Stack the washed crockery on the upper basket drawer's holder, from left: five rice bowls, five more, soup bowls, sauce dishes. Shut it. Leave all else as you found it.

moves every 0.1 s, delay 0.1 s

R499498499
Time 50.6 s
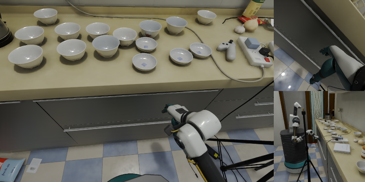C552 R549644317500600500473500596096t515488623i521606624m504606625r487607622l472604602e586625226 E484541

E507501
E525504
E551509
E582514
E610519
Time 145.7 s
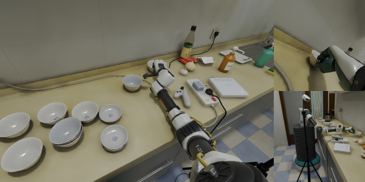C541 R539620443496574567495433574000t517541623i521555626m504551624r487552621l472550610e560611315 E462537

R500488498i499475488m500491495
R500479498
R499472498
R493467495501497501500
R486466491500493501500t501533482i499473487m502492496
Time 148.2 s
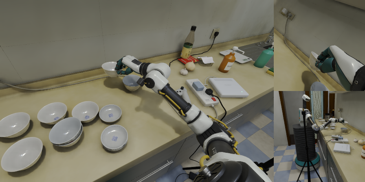C541 R485595395439571536442430541000t517541624i521555626m505551624r487552621l472549610e577606311 E462537

hold
B500506495
B500516487
B499528477
R496495495 B499539469
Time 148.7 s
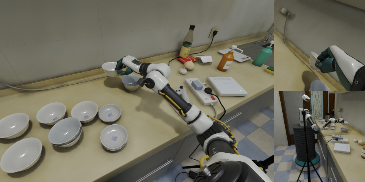C541 R485595394439571535442430542000t517541624i521555626m504551624r487552621l472549610e575606307 E462537

B500549461
B500556455
Rt498533482i498474486r501495498 B500562449
B501566446
B501569444
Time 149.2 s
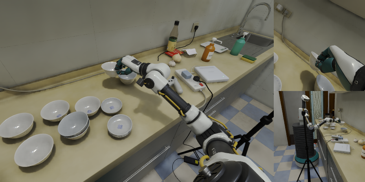C541 R485595394439571536442430541000t517541624i521555626m504551624r487552621l472549610e577606311 E462537

B501568445
B500565448
B500560452
B500552457
B500545463
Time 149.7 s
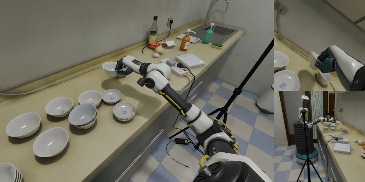C541 R486595395439571536442430541000t516541624i521555626m504551625r487553622l472549610e577606309 E462537

B500535471
B499523481
B499512490
Rt498533482i498473486m500494497
hold
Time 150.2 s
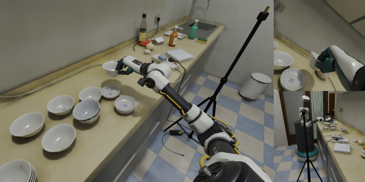C541 R486595395439571536442430541000t516541624i521555626m504551625r487553622l472549610e579606312 E462537

hold
hold
hold
hold
hold
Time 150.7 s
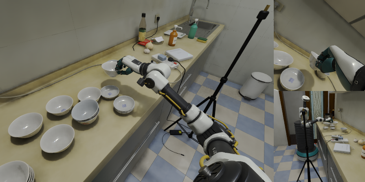C541 R485595395439571536442430541000t516541624i521555626m504551625r487553622l472549610e577606311 E462537

hold
R492490488500495498500
R484481477501489496500
R478476468503485494500
R477480463503484494500
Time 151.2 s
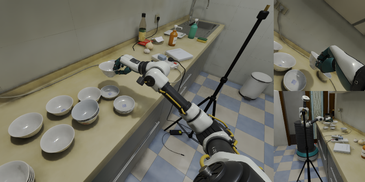C541 R482592390439573532437431537000t516541624i521555626m504551625r487553622l472549610e576605312 E462537

R476485459503483495500
R477490458504483496500
R477493456504483497500t497533482i498473485r501493497
R477497455504482498500
R478501455503482499500
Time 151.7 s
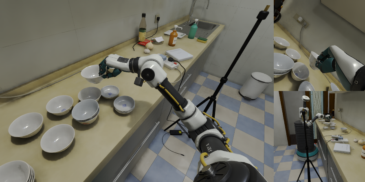C541 R470586370438577518424436512000t516541624i521555626m504551625r487553622l472549610e570607315 E462537

R479504454503483500500
R480507453502483501500
R481508454501483503500
R481509454500483504500
R482510454499484505500
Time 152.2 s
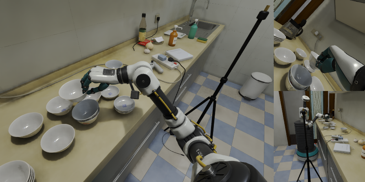C541 R459590343434575500426435483000t515540624i521554626m504551625r487553622l472549610e557618310 E462537

R484512454498484506500
R486513458497485506500
R488513465497488506500
R491512473498491505500
R495508484499494503500
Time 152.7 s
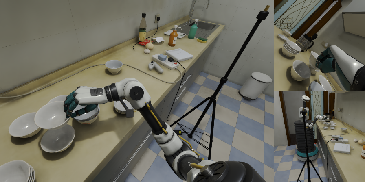C541 R452596323429568481438428469000t515540624i521554626m504551625r487553622l472549610e549626301 E462537

R498503492499497502500
hold
hold
hold
hold
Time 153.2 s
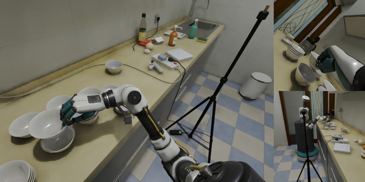C541 R450599319428566477442425467000t515540624i521554626m504551625r487553622l472549610e547629297 E462537

R499511498500500498500
R500524498499500496500i498473485m501495498r502492496
R500528497499500495500
R501522497500500496500
R501517498500500496500
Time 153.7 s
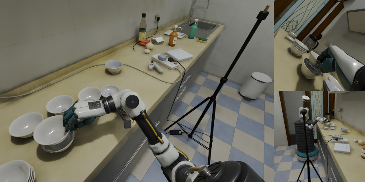C541 R451608319432569476438428467000t516540624i521554626m505552625r488554622l472549610e547631294 E462537

R500512498
hold
Rt497532483m500494497r500493496
R500498499
hold
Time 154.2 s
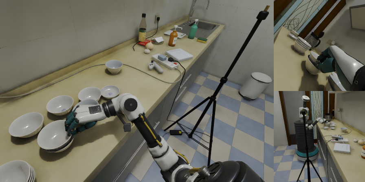C541 R451613319434571476436430468000t515540624i521554626m504552625r488554622l472549610e546632291 E462537

Rt498525488i498479490m500496498r501494497
Rt499509497i499493497m500499499r501498499
Rt500499500i500501500m500501500r500501500l500501500
Rt500497500i500503500m500503500r500503500l500504500
Rt500495500i500505500m500505500r500505500l500505500
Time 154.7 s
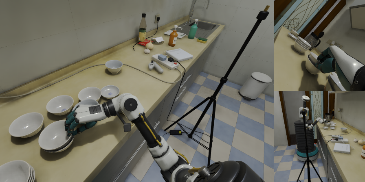C541 R451613319434571476436430468001t516538624i521556626m504553625r488555622l472550610e547632291 E462537

Rt499484500i500518500m500513499r500514500l500521500
R500499498500500499500t499477500i500520499m500517500r500516500l500521500
Rt499476499i500513499m500516500l500516500
R499499499500500500500t500492500r500508500l501509499
Rt500502500i500499500
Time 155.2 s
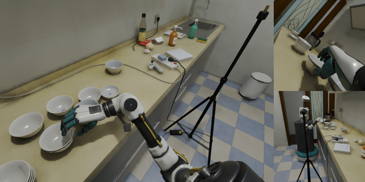C541 R451613319435572476436430468045t515513624i521575625m504573625r488573622l472574610e546632291 E462537

Rr500502500
hold
R500498498l500501500
R503495499t500501500
R506491501
R509485503
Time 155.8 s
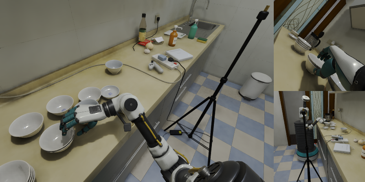C541 R452612319434571476436430468040t515519624i521574625m504574625r488575622l473577609e549631293 E462537

R511480503
R510470502
R507463503
R504467513499503499500
R503477525498506499500
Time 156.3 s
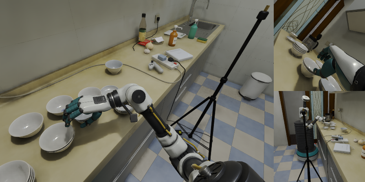C541 R456601321434572476436430468040t515519624i521574625m504574625r488575622l473577609e555625301 E462537

R505490537498508498500
R507499545498510498500
R510503548498511498500
R511504547499511499500
R513505546500511499500
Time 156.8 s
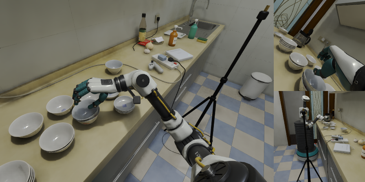C541 R460596341434573482430431480039t515519624i521574625m504574625r488575622l473577609e560616311 E462537

R515506545500512498500
R516507543500512498500
R516508541500511499500
R512510534500509500500
R508511525501507500500
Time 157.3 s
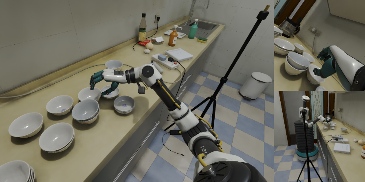C541 R467600365433574495426433496039t515519624i521574625m504574625r488575622l473577609e566609315 E462537

R504508513501504499500
R501503505
hold
R500499499
hold
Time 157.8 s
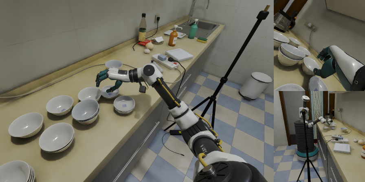C541 R470604373433575500425433500039t515519624i521574625m504574625r488575622l473577609e565609315 E462537

hold
R497507498t500505500i500496500m500495500r500494500l500495500
R494517498
R492522498500501500500i500496500r500494500l500495500
R492521498t500504500i500496500m500495500r500494500l500495500
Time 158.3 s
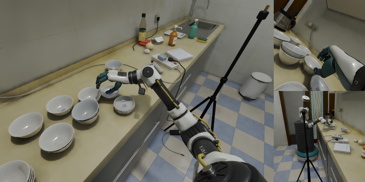C541 R468609373434575500425434500032t515523624i521571625m504570625r488570622l473573609e562612313 E462537

R493519498i500496500r500494500l500495500
R494516498t500503500i500496500m500496500r500494500l500495500
R496511498t500504500i500496500m500495500r500494500l500495500
R497508498501500501500t500504500i500496500r500494500l500495500
R498503499t500504500i500496500m500495500r500494499l500495500
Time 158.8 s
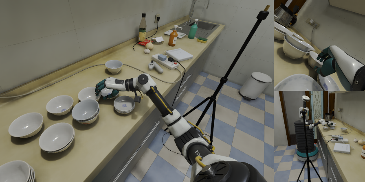C541 R465618373433575500425433501022t515527624i521565625m504564625r488562622l473566609e559616311 E462537

R499500499500500500500t500504500i500496500m500495500r500499499l500495500
Rt500504500i500496500m500495500l500495500
Rt499504500i500495500m500495500r500501500l500495500
Rt499504500i500495500m500495500l500495500
Rt500504500i500495500m500495500l500495500
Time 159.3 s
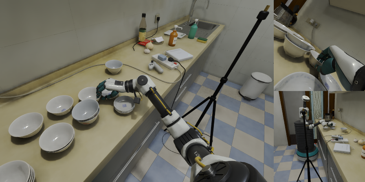C541 R465619373433574501426433501009t515533624i521559625m504557625r488560622l472558609e559617311 E462537

Rt500505500i500495500m500495500
Rt500505500i500495500r500501500
Rt500503500i500495500m500499500
Rt501514495i499492497m500496498r500498499l500496500
Rt503528486i499485492m501492495r500497499
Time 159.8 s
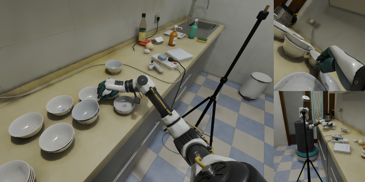C541 R465619373433574501426433501000t515538625i521554626m504552626r488560622l472553609e559617311 E462537

Rt505538478i498480489m501488493r500495498
R500494498t505535479i498480489
R500488498t504535480i496478489m500487493
R500479498m500486493
R500473498t504533481i498476488
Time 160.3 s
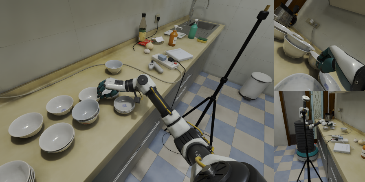C541 R465618373433574501426433501000t516542623i521554626m504552625r487557621l472549609e559616311 E462537

R499464496502497498500
R497456491503494497500
R495450483503490496500
R493452476503488495500
R489457467503486497500
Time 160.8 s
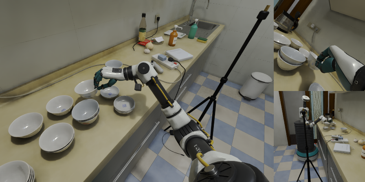C541 R464597368437578497423437490000t518542623i522554626m508551626r487556620l472549609e555609319 E462537

R485466459502485500500t501533481m497486491
R482478454500484504500
R480488451498484507500
R480497450496485510500m501487493
R481504449496485511500
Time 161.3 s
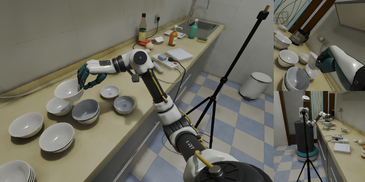C541 R457585348437576483429435471000t517542623i521554626m504551625r487556620l472549609e547610319 E462537

R485512450496485510500
R488517453497486509500
R494520465500489505500
R499521478502493502500
R501514489503496500500
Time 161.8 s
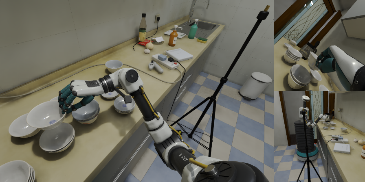C541 R450592324433565463449424459000t516542623i521554626m502551625r487556620l472549609e540622308 E462537

R501507495t501533482i498475487
R500501498
hold
hold
hold
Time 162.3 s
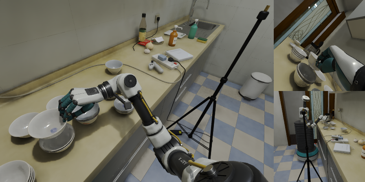C541 R450596322435566463450425456000t516542623i520554626m502551625r487556620l472549609e540624306 E462537

R501511498499499500500t501533482m503487492r501499500
R501523498499499499500
R501527498
R501523498
R501518498
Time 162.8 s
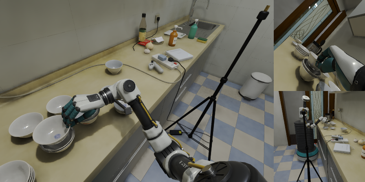C541 R450606321436566461450426456000t517542623i521554626m507551626r488556620l472549609e541626303 E462537

R500512498499500499500t499532482
R500505498
hold
hold
R500498499
Rt498525488i499481491m498488493
